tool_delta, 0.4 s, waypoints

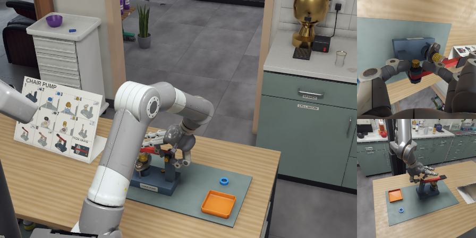R -53 1111 1402, -42 89 16, -83 -45 33, 24, tips 0 -25 158, 30 120 161, 0 23 160, -30 120 161. Camera 1285, 0 55 83, 100 1 0

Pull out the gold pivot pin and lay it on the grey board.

R500500504500500500489t500504500i500505495m500492500r500505495
